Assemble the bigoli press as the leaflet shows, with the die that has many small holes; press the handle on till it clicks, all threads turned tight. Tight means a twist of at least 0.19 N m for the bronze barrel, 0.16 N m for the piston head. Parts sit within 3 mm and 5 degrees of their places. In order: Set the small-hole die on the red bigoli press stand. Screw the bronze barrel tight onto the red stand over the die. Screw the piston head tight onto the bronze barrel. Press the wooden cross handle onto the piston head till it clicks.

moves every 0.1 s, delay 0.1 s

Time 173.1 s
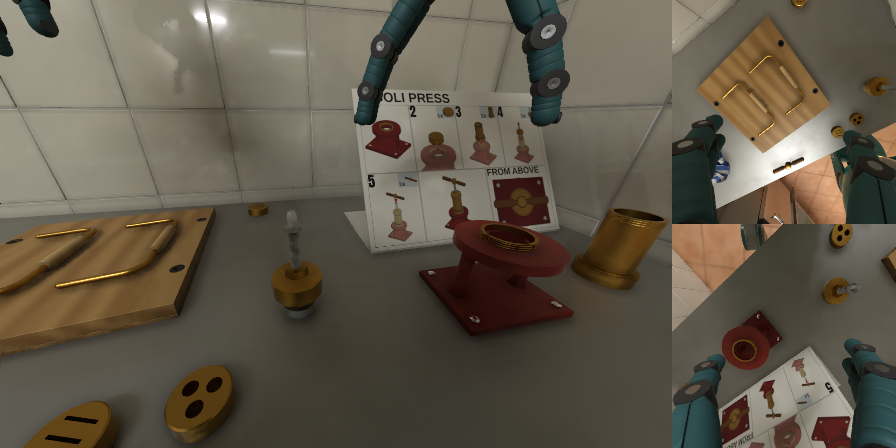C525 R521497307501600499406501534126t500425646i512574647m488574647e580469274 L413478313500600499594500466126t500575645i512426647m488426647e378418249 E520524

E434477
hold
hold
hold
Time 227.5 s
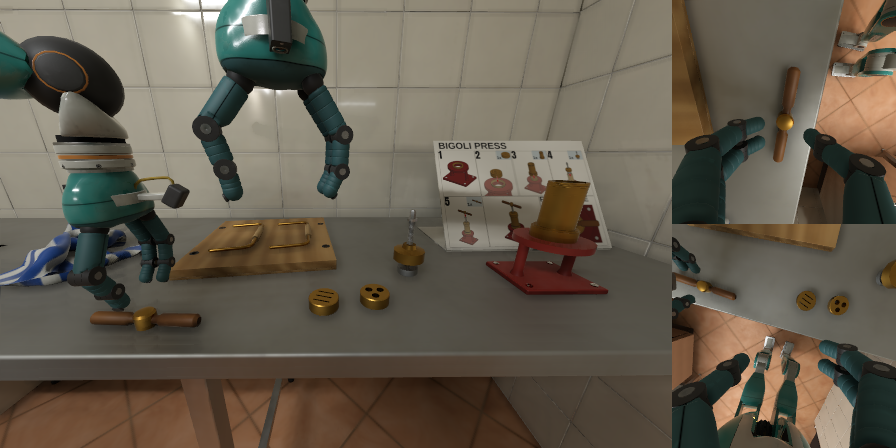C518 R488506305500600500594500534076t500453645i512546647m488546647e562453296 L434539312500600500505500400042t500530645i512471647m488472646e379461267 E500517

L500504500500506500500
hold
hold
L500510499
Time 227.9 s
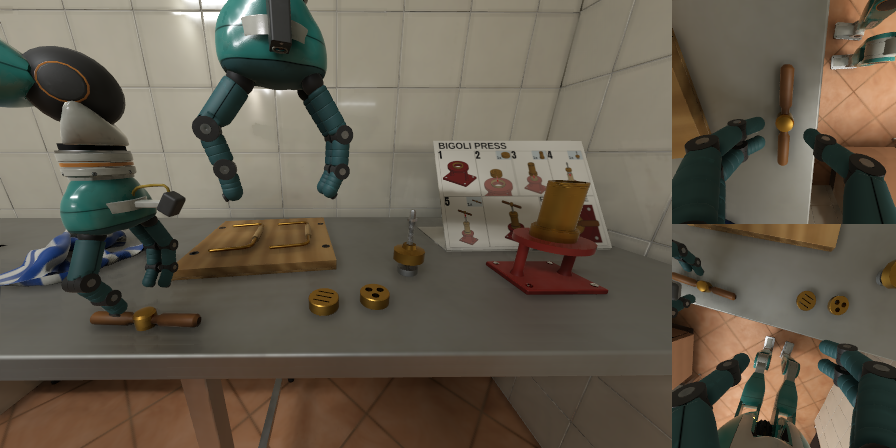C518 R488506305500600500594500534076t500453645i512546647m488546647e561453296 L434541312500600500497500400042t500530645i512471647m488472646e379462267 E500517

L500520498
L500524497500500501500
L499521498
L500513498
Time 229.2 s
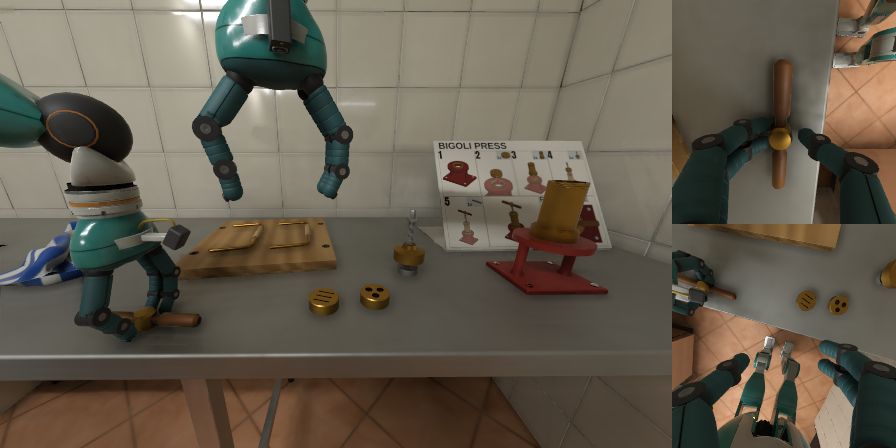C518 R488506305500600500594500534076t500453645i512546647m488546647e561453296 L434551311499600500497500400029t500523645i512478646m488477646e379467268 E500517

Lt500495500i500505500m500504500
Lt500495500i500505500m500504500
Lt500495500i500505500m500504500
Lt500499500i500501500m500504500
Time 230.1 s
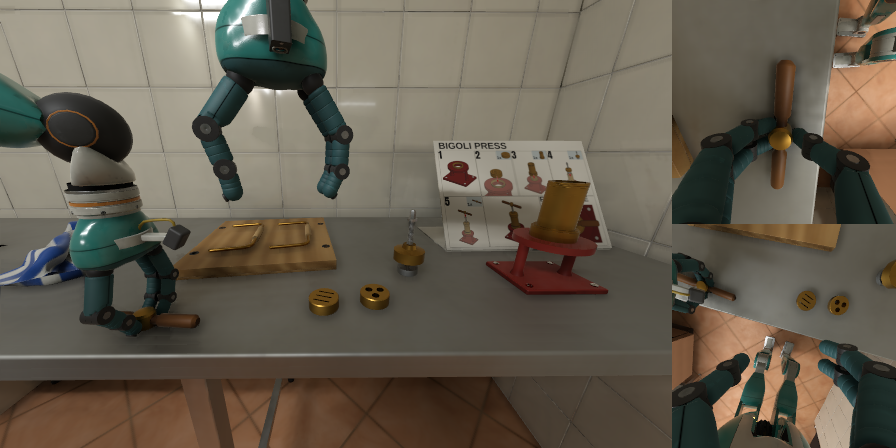C518 R488506305500600500594500534076t500453645i512546647m488546647e562453296 L434551311499600500497500400016t500516645i512484647m488482646e379467268 E500517

R506499506500493500500 L500488500
R514499513500486500500 L504479503500489500500
R523498521500477500500 L511473506500470499500i500509497e505488505
R532498529500468500500 L517473509500457499500e508489509
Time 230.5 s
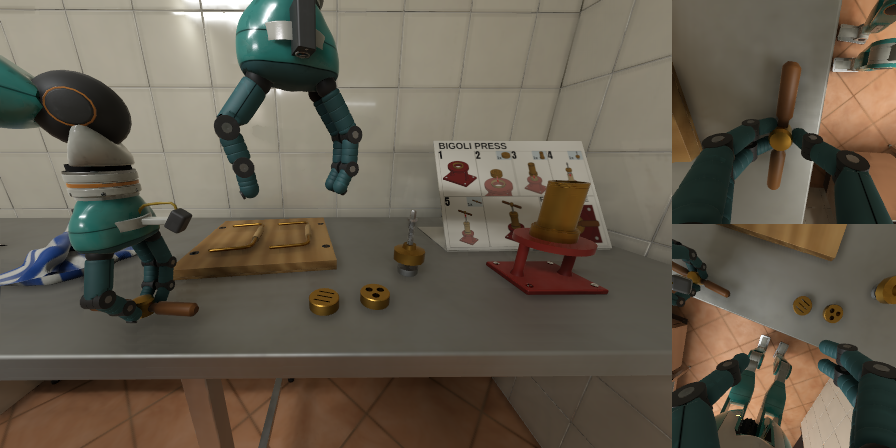C518 R490506308500600500590500544076t500453645i512546647m488546647e564453296 L435546311500600500503500400015t500516645i512485647m488482646e379465268 E500517

R537498535500462500500 L523479511500454500500e514494515
R539499537500459500500 L522487510500461500500
R540499538501457500500 L517491509500474500500
R541501538501457500500 L510496505500486499500
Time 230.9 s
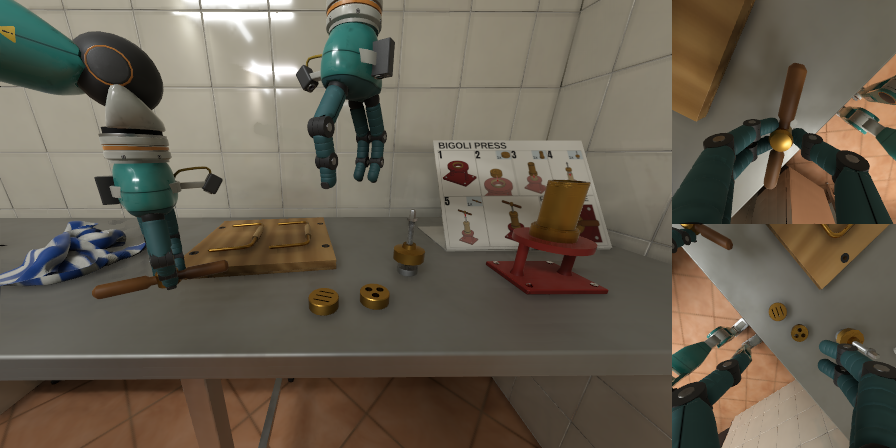C518 R508505324500600499548501588076t500453645i512546647m488546647e574455295 L444536316500600500564500423014t500516645i512486646m488482646e384462273 E500517

R540501537501457500500
R539504537501457500500e513502497 L500500500500499500500
R539508537501457500500e509502498
R535512534501461500500 L500500500
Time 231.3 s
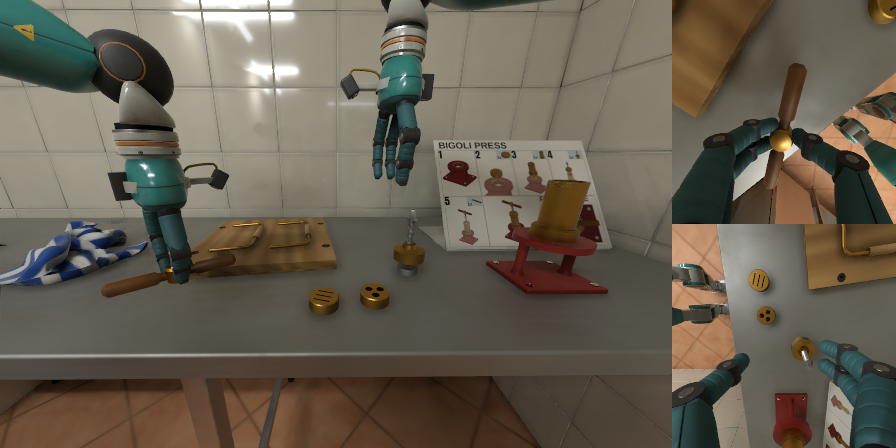C518 R523506338500600499494501600076t500453645i512546647m488546647e582457294 L445536317500600500570500428014t500516645i512486646m488482646e386462275 E500517

R529516527501467499500
R519518518501477499500
R509514509501488500500
R503510503500495500500
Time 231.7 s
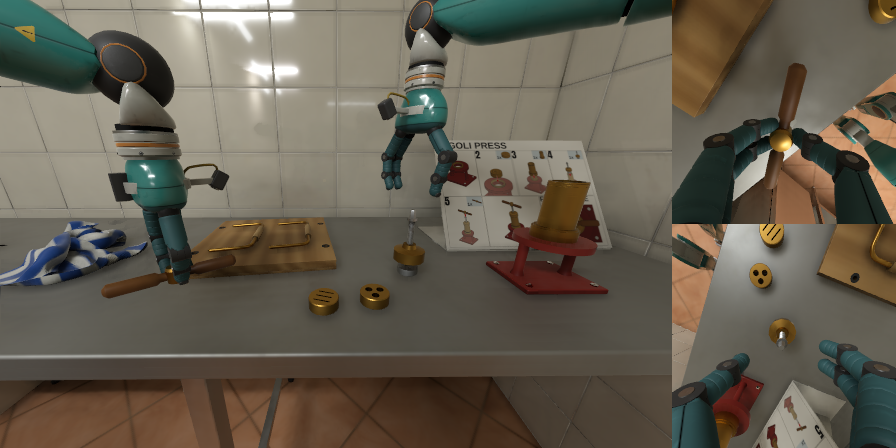C518 R536513350500600500447500585076t500453645i512546647m488546647e584461293 L445536317500600500570500428014t500516645i512486646m488482646e386462275 E500517

hold
hold
hold
R502506497501500500500
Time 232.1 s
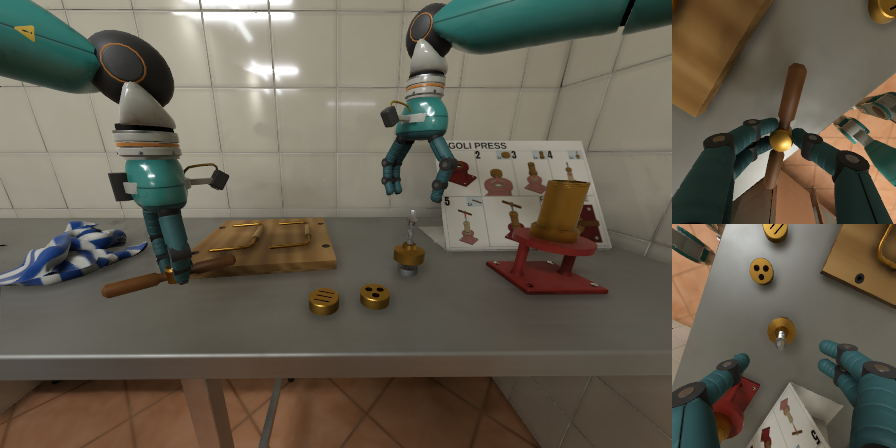C518 R537515351500600499445500584076t500453645i512546647m488546647e584462294 L445536317500600500570500428014t500516645i512486646m488482646e386462275 E500517

R504513495
R504520497 Li500506497m500510496
R501524499
R500532500
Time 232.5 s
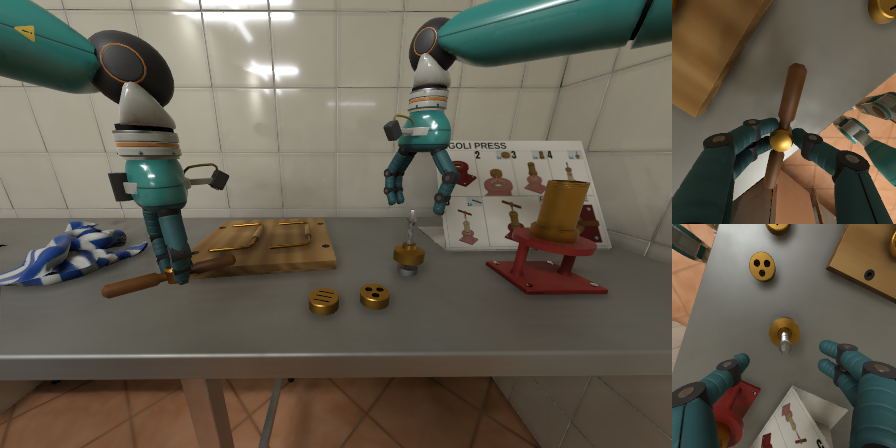C518 R538521349500600500445500584076t500453645i512546647m488546647e586465293 L445536317500600500570500428014t500516645i512486646m488482646e386462275 E500517

R499538500e499516500
R500540500e499516500
R500538500
R500530500
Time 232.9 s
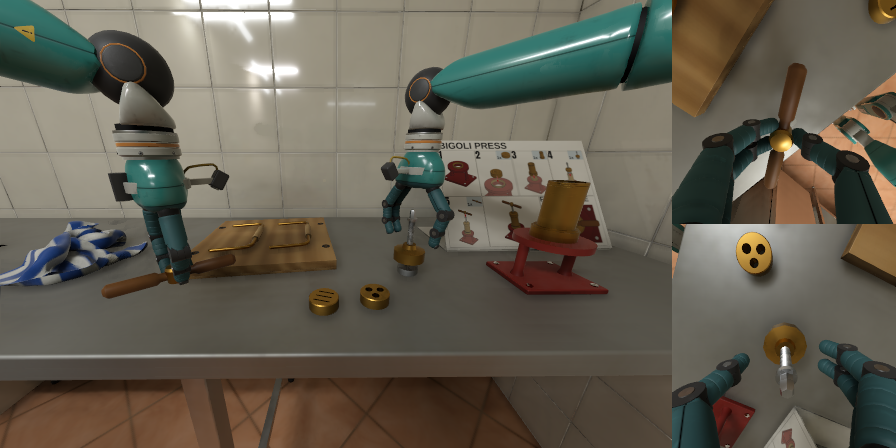C518 R538537349500600500445500584076t500453645i512546647m488546647e586471293 L445536317500600500570500428014t500516645i512486646m488482646e386462275 E500517

R500517500
R500508500
hold
hold
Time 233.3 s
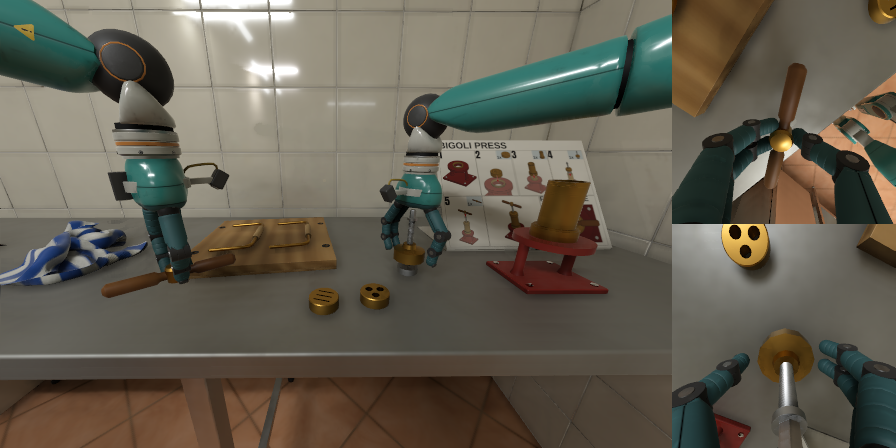C518 R538544349500600500445500584076t500453645i512546647m488546647e586476293 L445535317500600500570500428014t500516645i512486646m488482646e386462275 E500517

hold
Rt500505500i500495500m500495500
hold
Rt500505500i500495500m500495500
Rt500505500i500495500m500495500
Rt500505500i500495500m500495500
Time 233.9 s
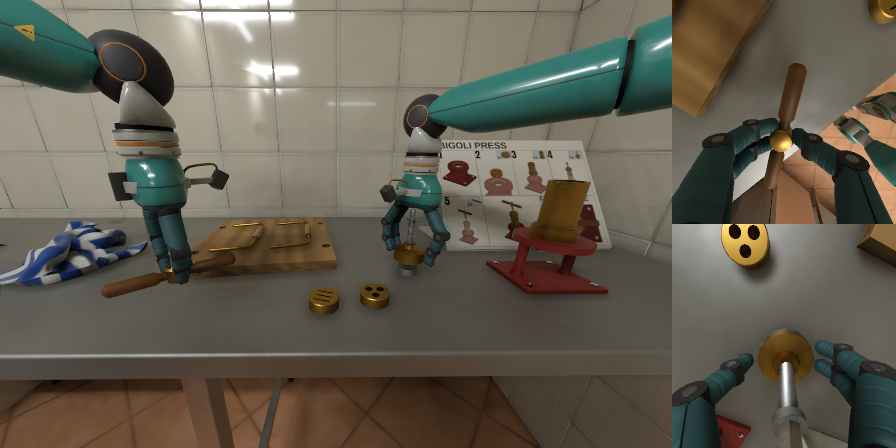C518 R538544349500600500445500584066t500458645i512541647m488541647e586476293 L445536317500600500570500428014t500516645i512486646m488482646e386462275 E500517

Rt500505500i500495500m500495500
Rt500505500i500495500m500495500 Li500505498
Rt500505500i500495500m500495500
Rt500505500i500501500m500499500
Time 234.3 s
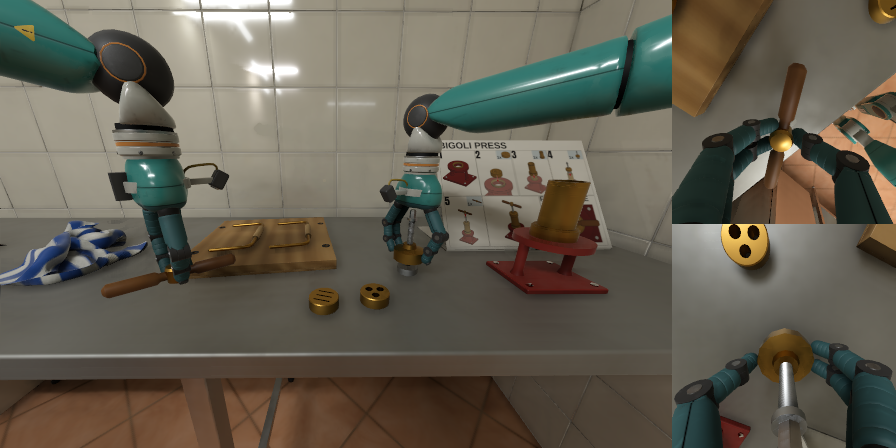C518 R538544349500600500445500584055t500464645i512536647m488535647e586476293 L445536317500600500570500428014t500516645i512486646m488482646e386462275 E500517

Rt500506499i500495499m500495499
Rt500518496i500485497m500485497
Rt500529490i500475494m500476494
R500496500t500531489i500474494m500474493 L504498499
R500491500t500533488i500473493m500473493 L510495497
R500479500501496500500 L521490493
R501466500500488500500 L534484489
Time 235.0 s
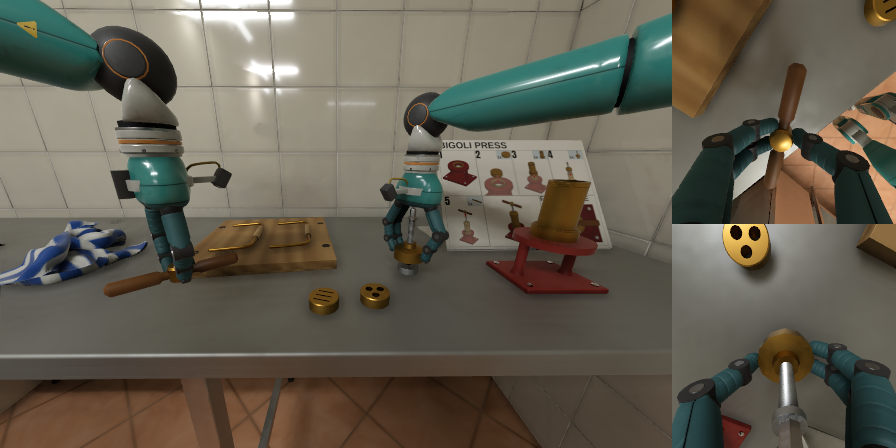C518 R538543349500600500445500584050t500467645i512535646m488534646e586476293 L447535316500600500570500428014t500516645i512486646m488482646e387462275 E500517

R504454500500475500500 L543480487
R510448499500460500500 L544480487e527491519
R515448498500451500500 L536484489
R519450498500449500500e512474494 L524489493
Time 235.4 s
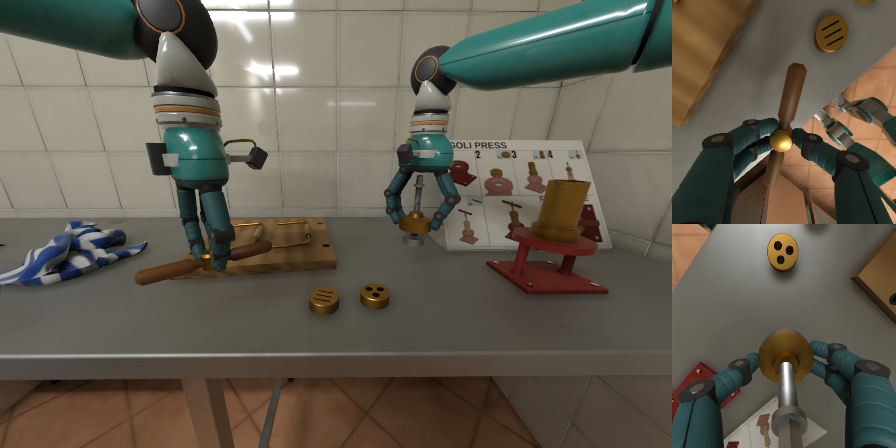C518 R540525349500600500419500558050t500467645i512535646m488534646e588467292 L464527311500600500570500428014t500516645i512486646m488482646e396459282 E500517

R523452498500448500500e513475492 L513494496
R527453498501448499500e513477492
R530456498501447499500e514479490
R533459497500447500500e514482490
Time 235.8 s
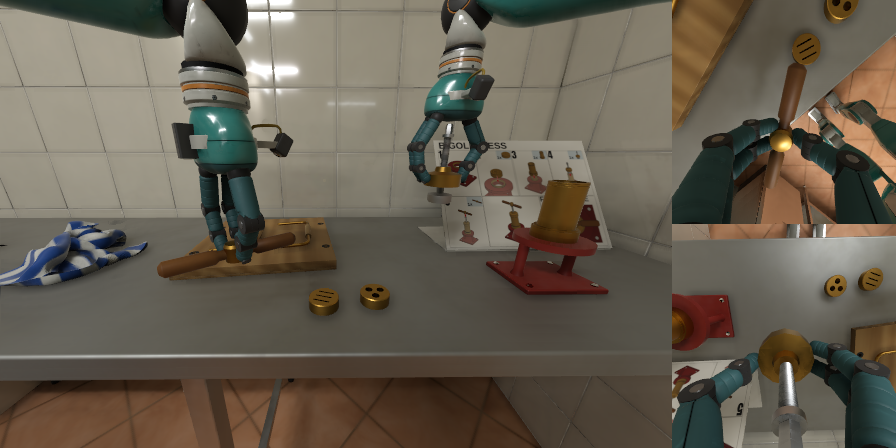C518 R550505348500600500401500486050t500467645i512535646m488534646e594457289 L471524309500600500570500428014t500516645i512486646m488482646e401458285 E500517

R533463498500452500500e513484489
R530469498500460499500
R523476498500471499500
R516485498500484500500
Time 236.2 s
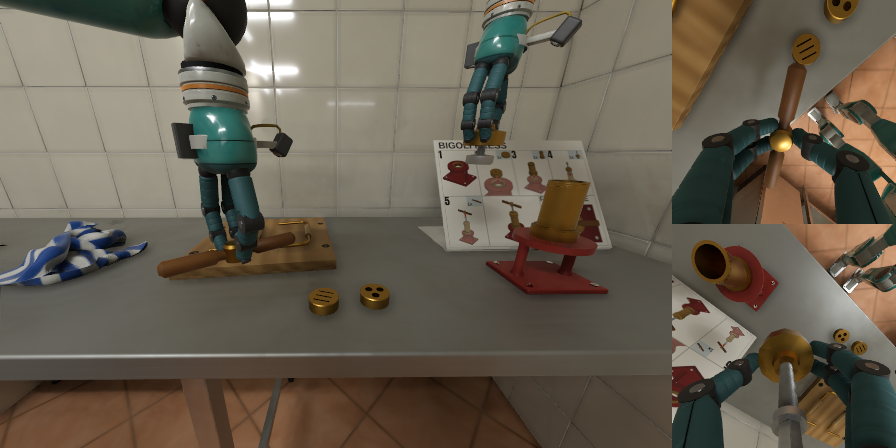C518 R564489348500600500433500425050t500467645i512535646m488534646e599450285 L470524309500600500570500428014t500516645i512486646m488482646e401458285 E500517

R509491499500494500500
hold
Lt500490497i500505499m500511496
hold
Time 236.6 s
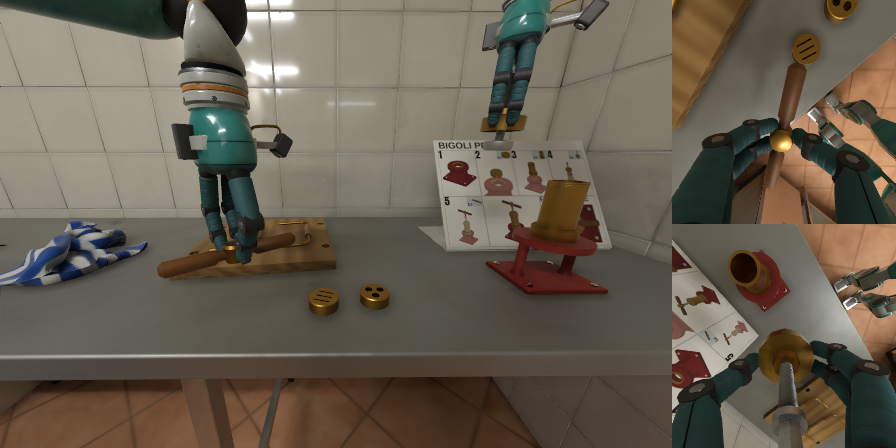C518 R568485347500600500445500416050t500467645i512535646m488534646e601449284 L470524309500600500570500428014t500516645i512486646m488482646e401458285 E500517

hold
B502500497
B507499487
B513497474
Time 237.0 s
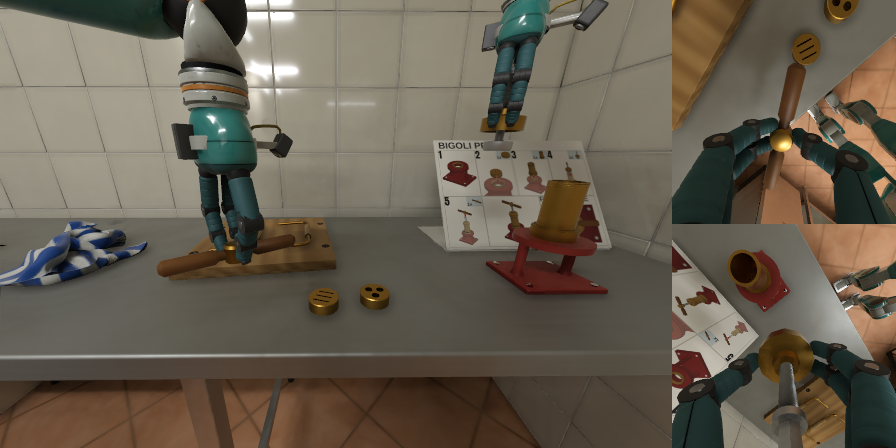C518 R568485347500600500445500417050t500467645i512535646m488534646e601449284 L470524309500600500570500428014t500516645i512486646m488482646e401458285 E500517

B520495460
B526494448
B531492439
B535491432
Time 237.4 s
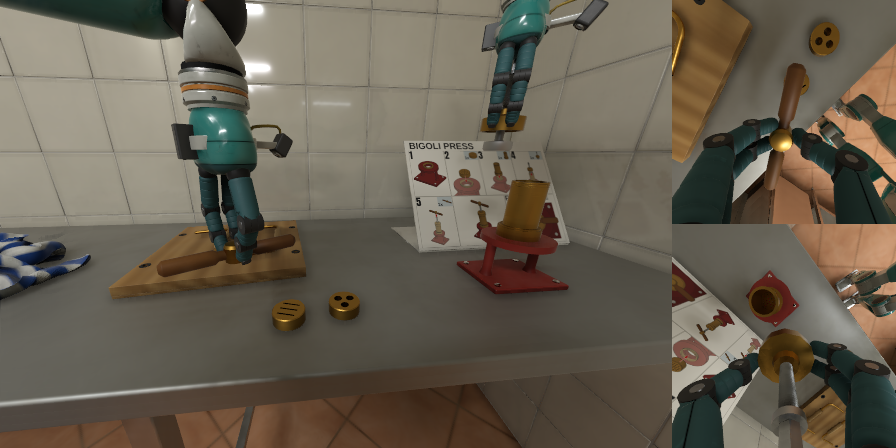C518 R568485347500600500445500417050t500467645i512535646m488534646e601449284 L470524309500600500570500428014t500516645i512486646m488482646e401458285 E500517

B537491427
B537491425
B537490426
B535491430
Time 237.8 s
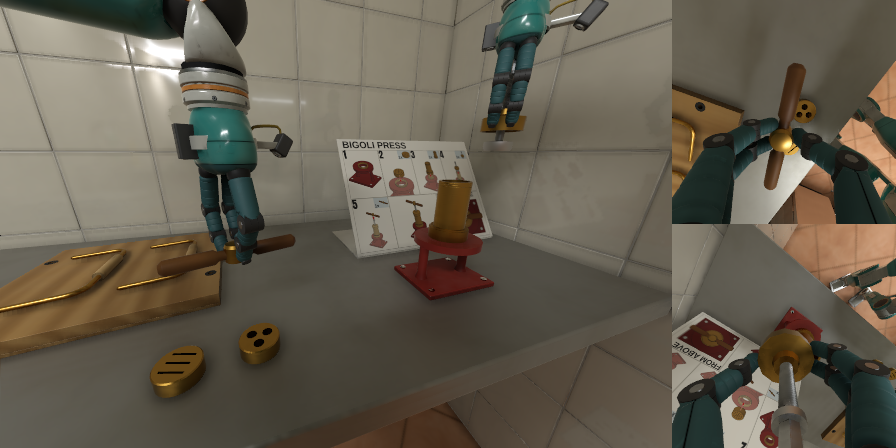C518 R568485347500600500445500417050t500467645i512535646m488534646e601449284 L470524309500600500570500428014t500516645i512486646m488482646e401458285 E500517

B532492436
B527493445
B522495456
B516497469
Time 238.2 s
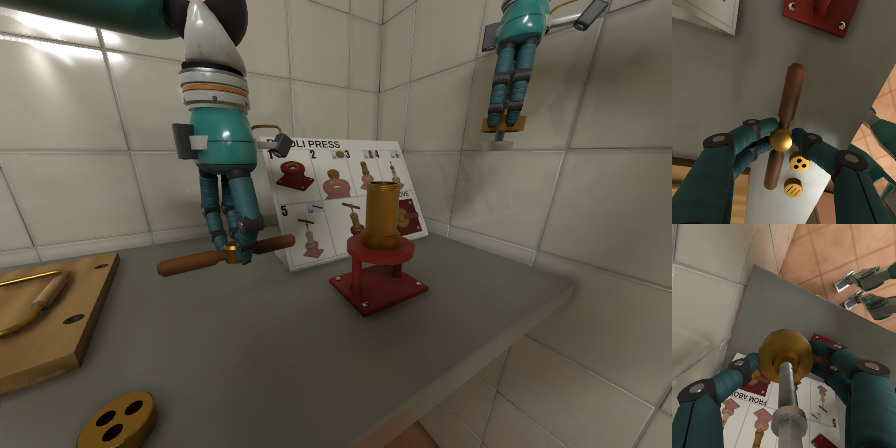C518 R568486347500600500445499417050t500467645i512535646m488534646e601449283 L470524309500600499570500428014t500516645i512486646m488482646e401458285 E500517

B509498483
hold
hold
hold
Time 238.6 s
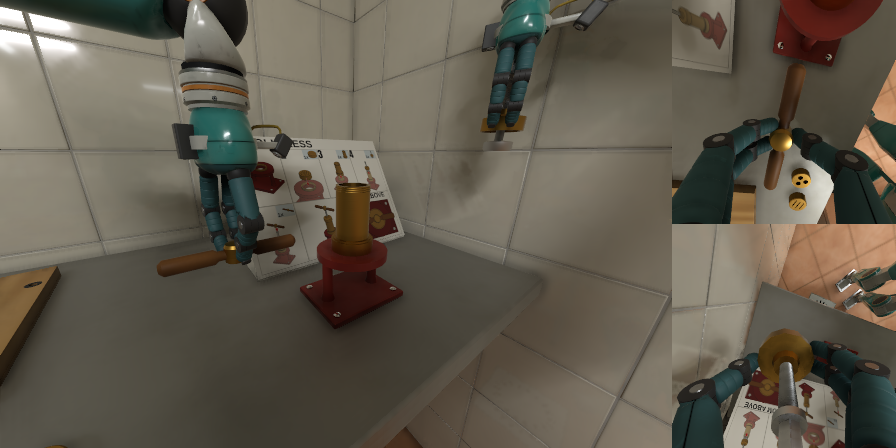C518 R568486347500600499445499417050t500467645i512535646m488534646e601449283 L470524309500600500570500428014t500516645i512486646m488482646e401458285 E500517

hold
hold
hold
hold
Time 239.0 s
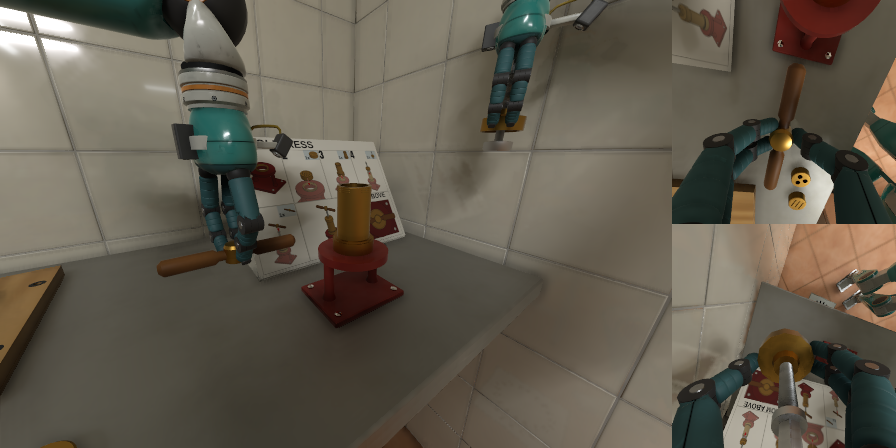C518 R568485347500600500445500417050t500467645i512535646m488534646e601449284 L470524309500600500570500428014t500516645i512486646m488482646e401458285 E500517

hold
R495498498500498500500 L496502495
R488498497500496500500 L491505490
R475496494500493500500e493493502 L483510481
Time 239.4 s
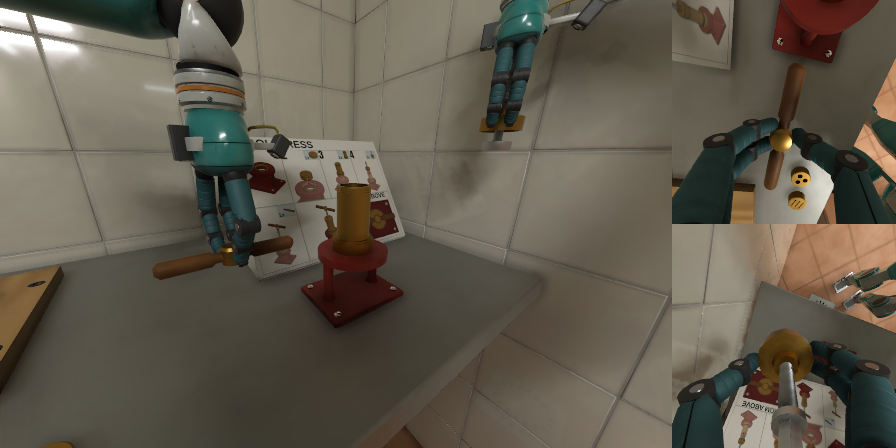C518 R567485347500600500447500416050t500467645i512535646m488534646e600449284 L469525308500600500570500428014t500516645i512486646m488482646e400458285 E500517

R465495491500490500500e489491504 L477514475
R456496488500487500500e484492507 L480512478
R452496487499485500500 L488506487
R450497488499484500500 L495503494
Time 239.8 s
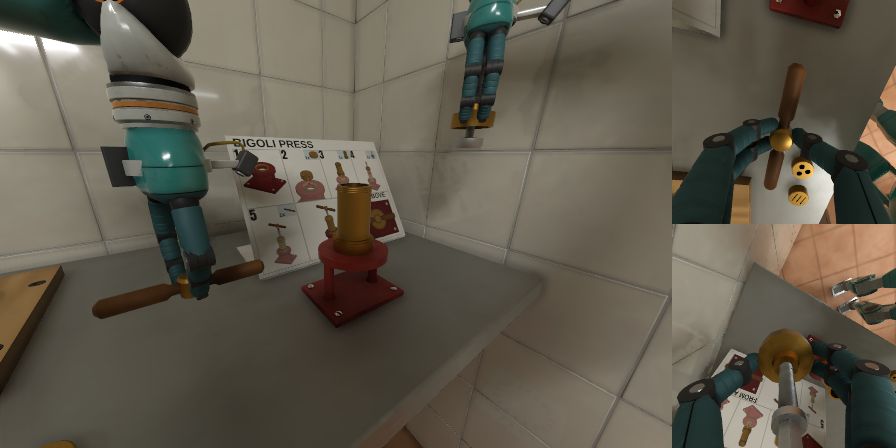C518 R551484343500600500461500408050t500467645i512535646m488534646e596446286 L462530300500600500570500428014t500516645i512486646m488482646e392459279 E500517

R449499488500484500500
R449499487500484500500
R449500487500484500500e469497510
R450504487500485500500e469499509
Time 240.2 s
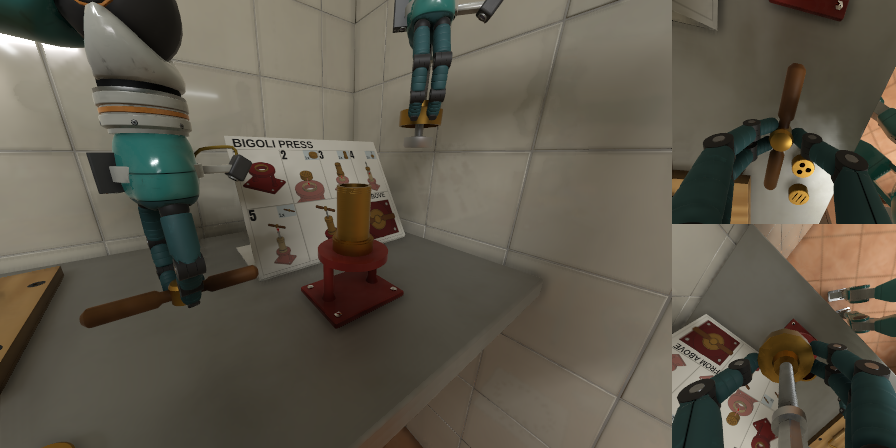C518 R529484337500600499484499401050t500467645i512535646m488534646e585446291 L461531299500600500570500428014t500516645i512486646m488482646e390459278 E500517

R452508488500485500500e469502508
R460513490500487500500e473505507
R470514493500490500500e479507505
R483514496499494500500e488507503
